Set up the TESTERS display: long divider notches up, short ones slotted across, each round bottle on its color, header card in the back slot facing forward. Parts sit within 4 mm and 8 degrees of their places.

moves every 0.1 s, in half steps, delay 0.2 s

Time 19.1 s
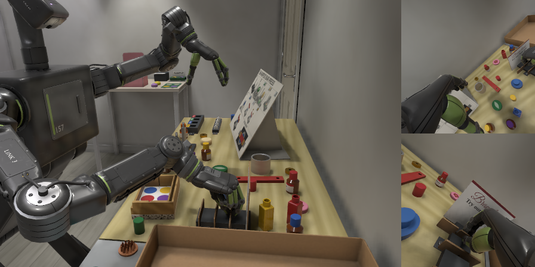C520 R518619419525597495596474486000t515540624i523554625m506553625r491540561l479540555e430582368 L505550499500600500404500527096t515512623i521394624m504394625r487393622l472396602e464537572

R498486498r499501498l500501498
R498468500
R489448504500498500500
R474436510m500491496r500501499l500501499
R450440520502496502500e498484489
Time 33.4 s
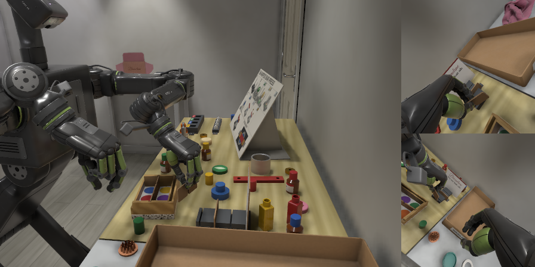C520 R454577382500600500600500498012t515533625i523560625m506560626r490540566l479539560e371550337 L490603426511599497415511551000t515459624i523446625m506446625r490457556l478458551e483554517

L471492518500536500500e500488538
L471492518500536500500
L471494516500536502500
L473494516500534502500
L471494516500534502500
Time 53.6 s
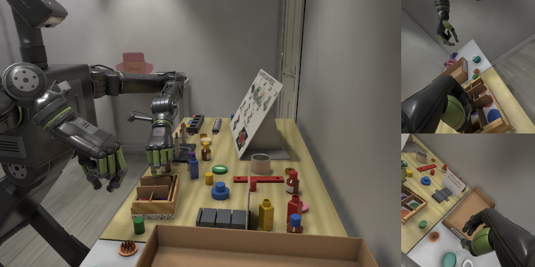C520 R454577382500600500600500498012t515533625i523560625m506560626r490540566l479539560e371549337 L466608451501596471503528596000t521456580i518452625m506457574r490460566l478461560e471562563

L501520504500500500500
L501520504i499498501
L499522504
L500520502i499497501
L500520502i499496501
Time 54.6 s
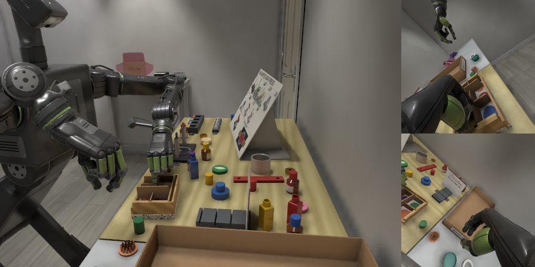C520 R454577382500600500600500498012t515533625i523560625m506560626r490540566l479539560e371549337 L466613451501596471503529596000t521456580i517452624m506457574r490460566l478461560e470565563

L500494502
L500478500
L500464488
L498456473i500501500
L497470459e526488456
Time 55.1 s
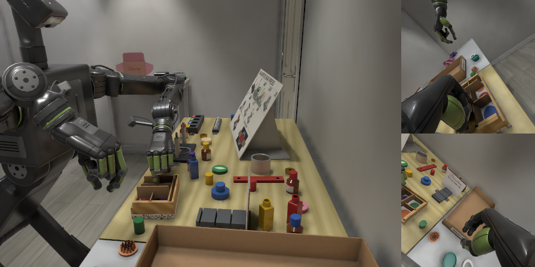C520 R454577382500600500600500498012t515533625i523560625m506560626r490540566l479539560e371549337 L466612451501596472503528596000t521456580i517451625m506457574r490460566l478461560e471564563

L496488451500498500500i500502499e527496446
L497502459
L498504473500500500500
L500502488i500498501
Li500498501
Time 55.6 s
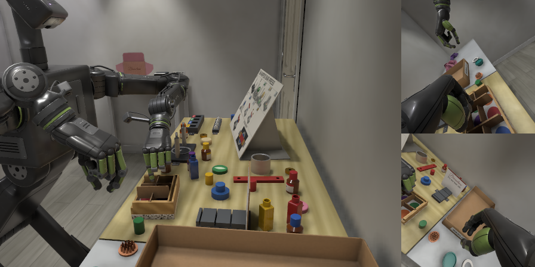C520 R454578382500600500600500498012t515533625i523560625m506560626r490540566l479539560e371550337 L466606441501596472502528596000t521456580i517454624m506457574r490460566l478461560e476562553

hold
hold
hold
L498502502
L498508502
L498510502
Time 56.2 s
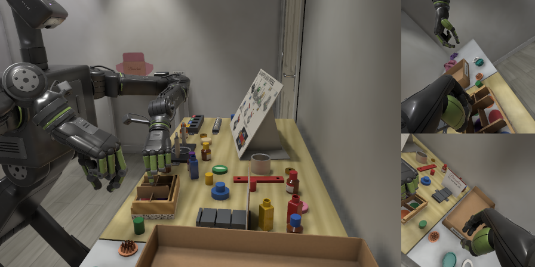C520 R454577382500600500600500498012t515533625i523560625m506560626r490540566l479539560e371550337 L466606439501596472502528596000t521456580i518453624m506457574r490460566l478461560e477563551

L497510504
L497510504
L499512504
L499514504i499499500
L499516504
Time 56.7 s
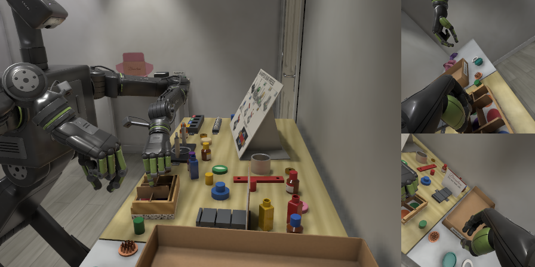C520 R454577382500600500600500498012t515533625i523560625m506560626r490540566l479539560e371550337 L465609439501596472502528596000t521456580i518453624m506457574r490460566l478461560e477564551

L499516504
L501518504
L500518502
L500516502
hold
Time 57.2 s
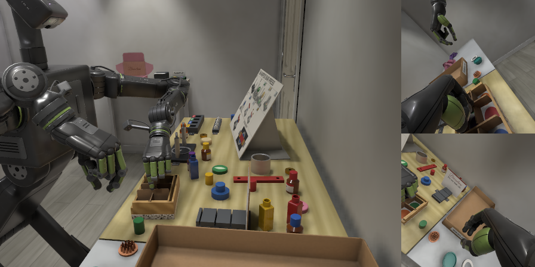C520 R454577382500600500600500498012t515533625i523560625m506560626r490540566l479539560e371550337 L465612439501596472502528596000t521456580i518455624m506457574r490460566l478461560e476566551

Li499496501
hold
hold
L499490504i499495502
L499474506
L498456510i499495501
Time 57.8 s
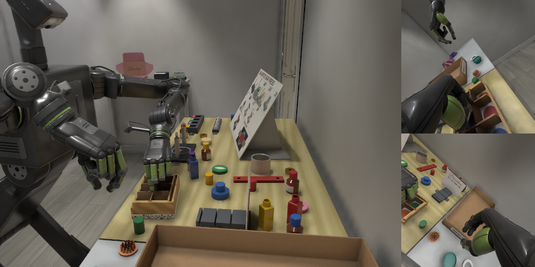C520 R454577382500600500600500498012t515533625i523560625m506560626r490540566l479539560e371550337 L466613439501596472502528596000t521456580i518454624m506457574r490460566l478461560e476567551

L498448514i500499500
L497454516i500501500
L497468516i500498501
L498482510i500499500
hold
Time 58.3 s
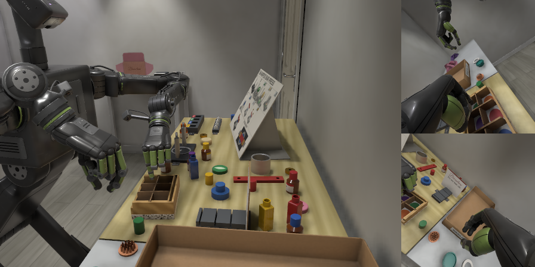C520 R454577382500600500600500498012t515533625i523560625m506560626r490540566l479539560e371550337 L466603441501596472502528596000t521456580i517453624m506457574r490460566l478461560e476561553

hold
hold
Lt500499502i499495502m500500501
Lt499501516i499486504m500499511
Lt497517538i501461505m499490532
Lt495546540i505449501m499461546l501500500
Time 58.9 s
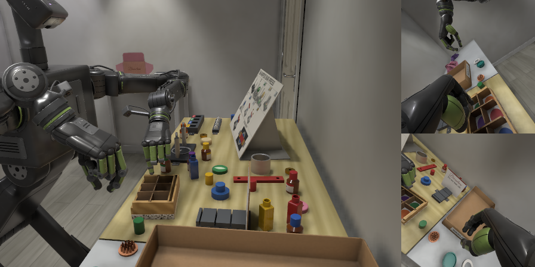C520 R454577382500600500600500498012t515533625i523560625m506560626r490540566l479539560e371550337 L466601442501596472502528596000t521456581i518454624m506457574r490460566l478461560e476560554

Lt495550524i505458496m501441536
Lt497537505i505476495m501457516
Lt499517498m501476501
Lm500489499
hold
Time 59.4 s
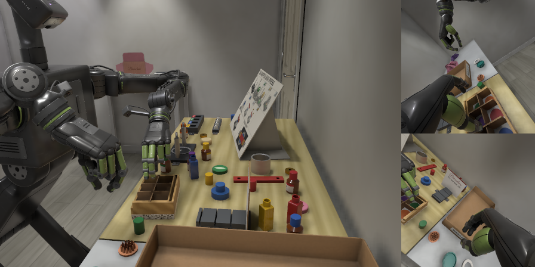C520 R454577382500600500600500498012t515533625i523560625m506560626r490540566l479539560e371550337 L466601442501596472502528596090t515505625i522397625m506404626r490460566l478461560e476560554

hold
L500480502t500489501i500516501m500513500
L506464503500498498500
L533466507500488500500t500486500i500513500m500513500
L565480513502478500500t500489500i500511500m500513500e496482512
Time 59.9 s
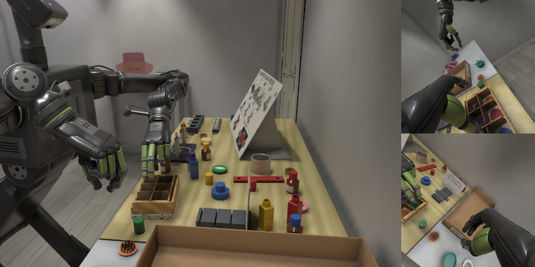C520 R454578382500600500600500498012t515533625i523560625m506560626r490540566l479539560e371550337 L466600442501596472502528596096t515509624i523399625m506397625r490460566l478461560e476559554

L587490516502474502500t500487500i500513500m500512500e496482513
Re498498500 L593498515502472502500t500486500i500512500m500512500e497492506
L593502515502470500500t500488500i500506500m500512500
L593502513502470500500t500491500i500505500m500505500
L593508515504470501500t500498500m501504500
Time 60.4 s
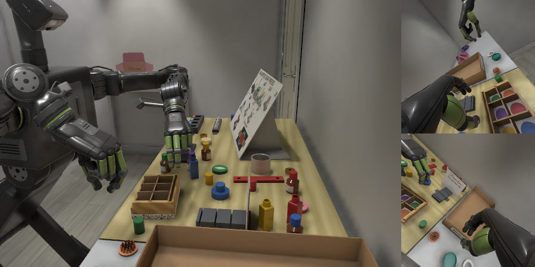C520 R454578382500600500600500498012t515533625i523560625m506560626r490540566l479539560e371550337 L481595444504596474487527595056t515490624i523420625m506418625r490460566l478461560e475555556

L593502515504470501500t500502500i501500500m501500500
L593502515502470500500t500497500i500502500m500503500r500500499l501500499
L593504513502470500500t500498500i500501500m500502500r500499500l501500500e509494479
L591504513502470500500t500494499i500504499m500503499r500500499l500499499
L591502513502470498500t499500500i500501500m500500501r500500501l500499500
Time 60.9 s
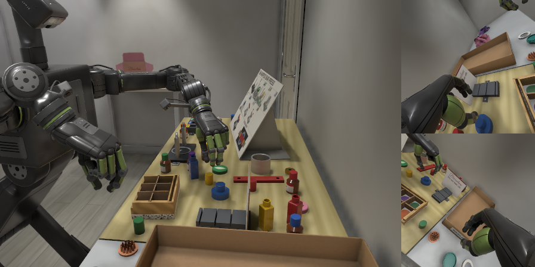C520 R454577382500600500600500498012t515533625i523560625m506560626r490540566l479539560e371550337 L509597448510597479458523588040t515481624i524426625m507426625r490460566l479461560e476556554

L593502515502470500500t500501500m500499500
L593504515502470500500l500500501
L593504513502470500500i500499500
L593506513504470501500r500500499
L591506513504470501500e513496443
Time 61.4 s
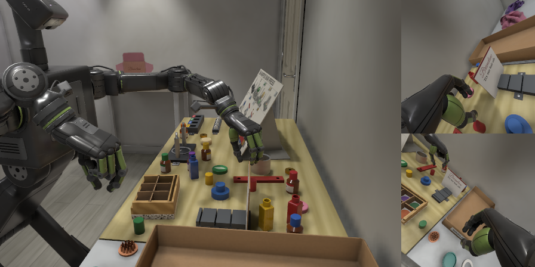C520 R454577382500600500600500498012t515533625i523560625m506560626r490540566l479539560e371550337 L535599452514598485435521573036t515479624i524428625m506428625r490460567l479460559e479555546

L591510513502472500500e512498437
L587516512502472498500e509502435
L577526511502474498500
L551528508502482498500
L526526504500492500500
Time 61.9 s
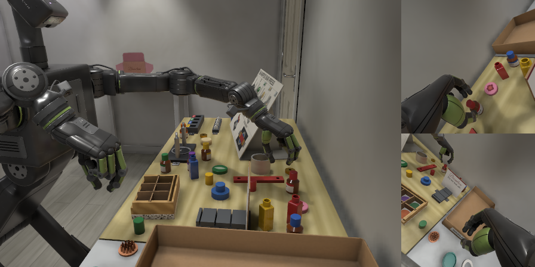C520 R454577382500600500600500498012t515533625i523560625m506560626r490540566l479539560e370549337 L560602455516598492418518554036t515479624i524428625m506427625r490460566l478461560e482555531

L510516504
hold
L498498502500500498500
hold
hold
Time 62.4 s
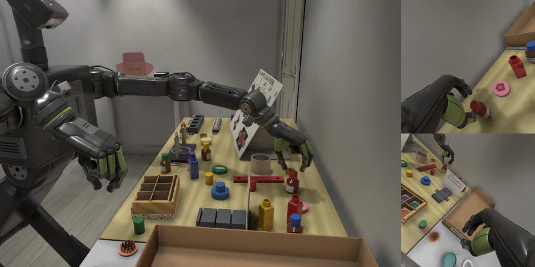C520 R454577382500600500600500498012t515533625i523560625m506560626r490540566l479539560e371550337 L568607456516598494414517547036t515479624i524428625m506427625r490460566l478461560e483558523

L499504504
L499512504
L499518504
L500520502t500497500i500503500m500503500
L500518502t500496500i500502500m500501500l501500499
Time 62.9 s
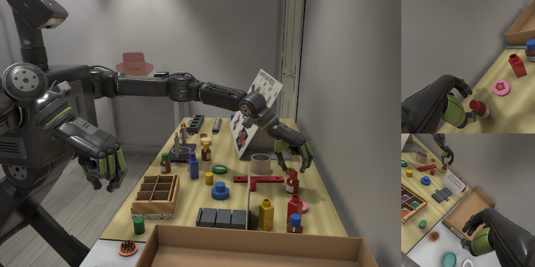C520 R454577382500600500600500498012t515533625i523560625m506560626r490540566l479539560e371550337 L568608456517598494414518547036t515479624i524428625m506427625r490460566l478461560e483559523

L498516502t500497500i500503500m500503500l501500500
Lt500497500m500501500
Lt499500500i500501500
Lt500496499i500502500m500501500l500500499
Lt500496500i500504500m500504500l500501500
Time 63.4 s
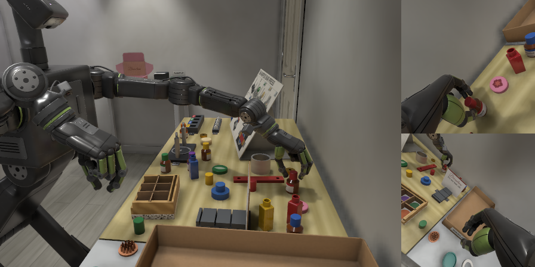C520 R454578382500600500600500498012t515533625i523560625m506560626r490540566l479539560e371550337 L568613456517598494414518547030t515475624i524431625m506430625r490460566l479461560e482562522

Li500504500
Lt500497500i500505500m500504500
Lt500497500i500505500m500504500
Lt500497500i500505500m500504500
Lt500501500i500499500m500504500l500499500
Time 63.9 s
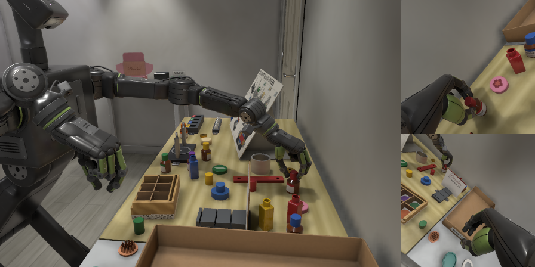C520 R454577382500600500600500498012t515533625i523560625m506560626r490540566l479539560e371550337 L568613456517598494414518547020t515471624i524436625m506435625r490460566l479462560e482562522

Lt500498499i500502499m499500500
Lt500493498i499504499m500501499r500500499l500499499
Lt501489498i499506499m500502499r500500497l500500497
Lt501491498i499505499m500503499l501500497
Lt501491498m500504499r500500497
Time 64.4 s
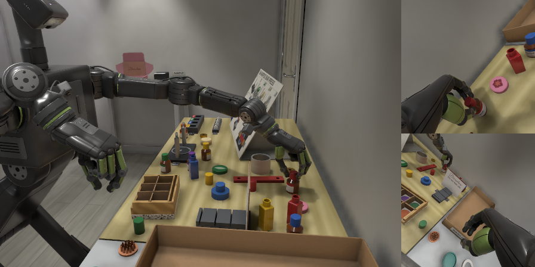C520 R454578382500600500600500498012t515533625i523560625m506560626r490540566l479539560e371550337 L568613456517598494414518547018t515470624i524438625m506437625r490460565l479460559e482562522

Li499506498r500500497l501499498
Ll500500498
Lr500500497l500500498
Lt501490497l500500498
L498488502m500504498r500499497l500499498
L498470502i499506498l500499498
L484448501498502498500l500499498
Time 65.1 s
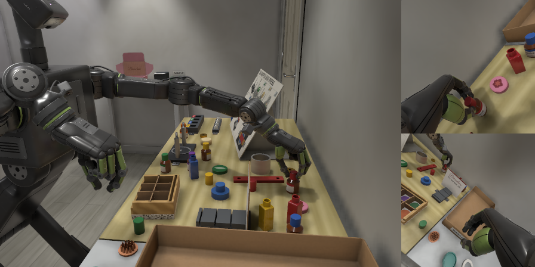C520 R454577382500600500600500498012t515533625i523560625m506560626r490540566l479539560e371550337 L568613456517598494414518547017t515470624i524438625m506437625r490460560l479460554e482562522

L460432499498508500500t501489497r499499499
L434432497500516500500l500499499e496464560
L410448495500522500500t502488497i499507498m500504499r500499499e496468564
L398468493500524500500r500499499
L394484493500526500500m500505498r500498499
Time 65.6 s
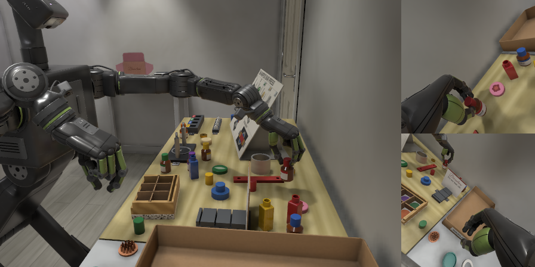C520 R454577382500600500600500498012t515533625i523560625m506560626r490540566l479539560e370550337 L560601455517598493417518552017t515470624i524438625m506437625r490459557l478459551e483555531

L394490491500526502500
L392492490500526502500
L390492490500526502500e490490537
L392492490500526502500
L392492490500526502500
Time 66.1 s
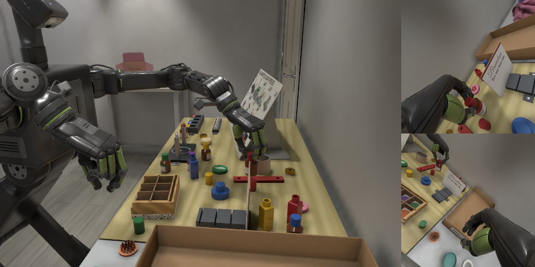C520 R454577382500600500600500498012t515533625i523560625m506560626r490540566l479539560e370549337 L533596453515598489431519570017t515470624i524438625m507438625r490457556l478458551e479553546

L392492490500526502500
L392492490500526502500
L392492490500526500500
L394492491502526500500e497490508
L394492491502526502500e500488500
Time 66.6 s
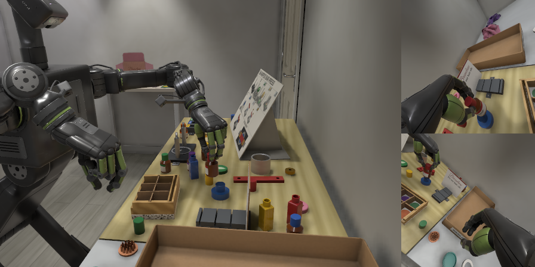C520 R454577382500600500600500498012t515533625i523560625m506560626r490540566l479539560e371550337 L507594450512598486447518583017t515470624i524438625m507438625r490457556l478458551e477552554

L392492488500526502500e503494496
L394496491500526502500e504498488
L400500492500526500500
L408508491500522500500
L430516495500516502500
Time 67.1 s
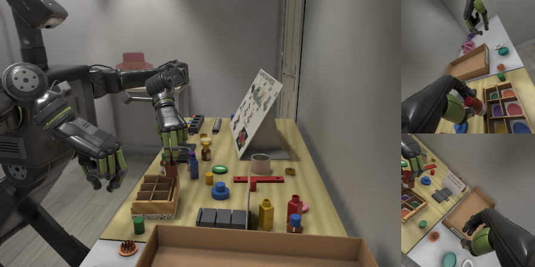C520 R454577382500600500600500498012t515533625i523560625m506560626r490540566l479539560e371550337 L475592446507598484470518594017t515470624i524438625m507438625r490457556l478458551e477550553

L458522497500510502500
L480520501
L494510501500502500500
hold
hold
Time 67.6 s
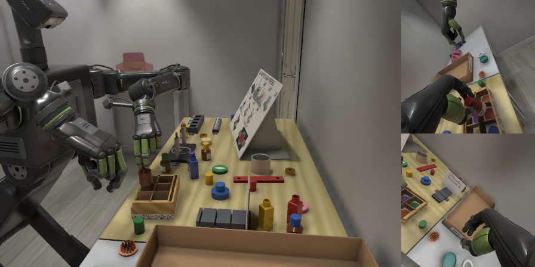C520 R454578382500600500600500498012t515533625i523560625m506560626r490540566l479539560e371550337 L459597445504598483483518597017t515470624i524438625m507438625r490457556l478458551e478554549

hold
L500502502502500502500
L502510502506500503500
L502520502
L500528502
L498536502
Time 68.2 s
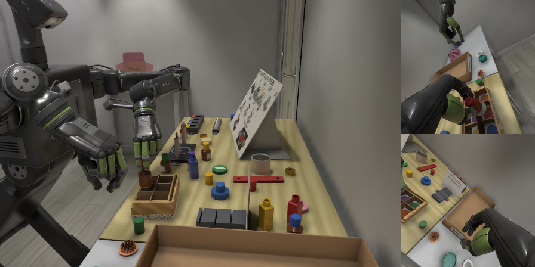C520 R454577382500600500600500498012t515533625i523560625m506560626r490540566l479539560e371550337 L459598445503599485483515597017t515470624i524438625m507438625r490457556l478458551e479554549

L498538502
L498532502
L498522502t500491497i499505498m500503499
Lt500497500i500502500m500501500
L499500504t500501500i500499500m500499500
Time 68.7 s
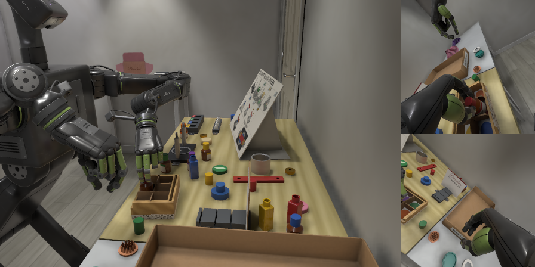C520 R454578382500600500600500498012t515533625i523560625m506560626r490540566l479539560e371550337 L459608444503599486483515597017t515470624i524438625m507438625r490457556l478458551e478561548

L499498504t500503500i500497500m500497500
Lt500505500i500495500m500495500
Lt500506500i500492500m500494500r500502504l501502502
Lt500503500i500495500r500501503l500501503
Lr500502507l500502506
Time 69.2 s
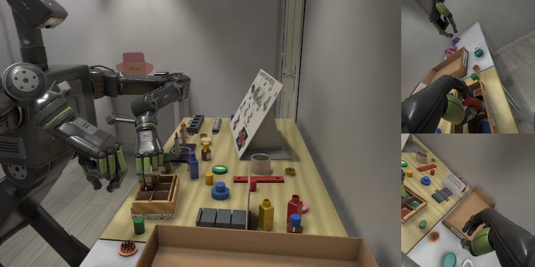C520 R454577382500600500600500498012t515533625i523560625m506560626r490540566l479539560e371550337 L459609445503599485483515597023t515473624i524435625m507434625r490457556l478458551e478562549

Lr500500504
Lr500500504l500500503
Lr500500502l501500502
Lr500500502
hold
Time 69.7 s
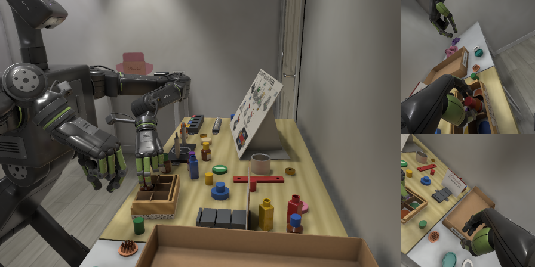C520 R454578382500600500600500498012t515533625i523560625m506560626r490540566l479539560e371550337 L459609445503599486483515597031t515476624i524430625m507430625r490459564l478460558e478562549

L500496502t500503500i499498500m500498500r500501501l500500501
L498480502r500501501e503480496
L499460504t500502500r500501501
L500438514i500499500
L501424531502500500500
L505428558502498500500
L509444583502498500500
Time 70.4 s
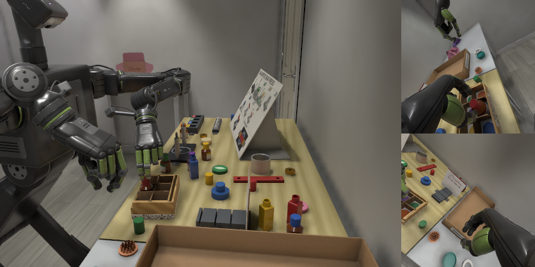C520 R454578382500600500600500498012t515533625i523560625m506560626r490540566l479539560e371550337 L460602446503599486483515597036t515479624i523428625m507428625r490460566l478461559e478556550

L510466599504498501500
L511484605504498501500
L513494607504498501500
L513498606504498503500
L513500606504498503500
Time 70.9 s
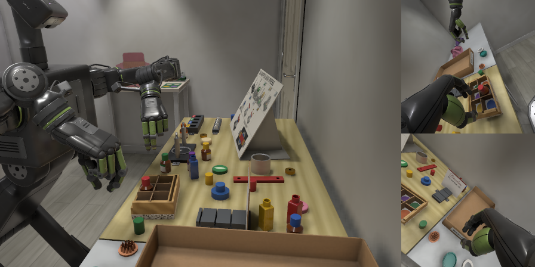C520 R454577382500600500600500498012t515533625i523560625m506560626r490540566l479539560e371550337 L462589467503599488481513597036t515479624i523428625m507428625r490460566l478461559e465548572

L511500605506498501500
L511500605
L513500606504498501500
L513498604504498501500
L513498604504500501500e408508528
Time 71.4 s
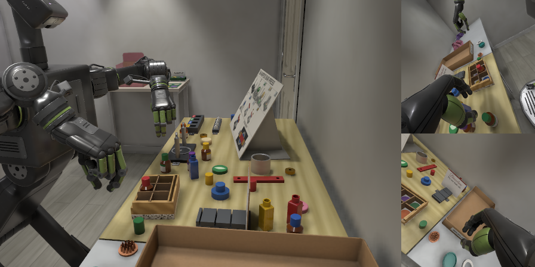C520 R454577382500600500600500498012t515533625i523560625m506560626r490540566l479539560e371550337 L466589492503599490479510597036t515479624i523428625m507428625r490460566l478461559e437551594

L515498604504498501500e418510519
L515498604504498501500e425510510
L515498604506498501500e439508504
L515500604e447512503
L515500604504498501500
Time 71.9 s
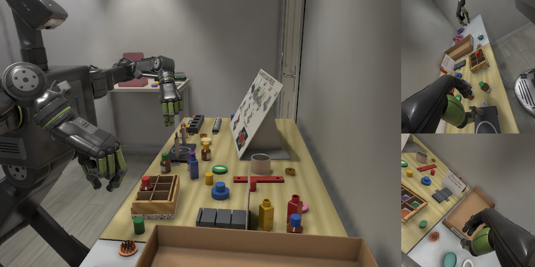C520 R453577382500600500600500498012t515533625i523560625m506560626r490540566l479539560e371550337 L470589521503600493476508597036t515479624i523428625m507428625r490460566l478461559e412553601

L515500604504498501500
L516498602506498501500
L516498602
L516502602504498501500
L514508600504496501500
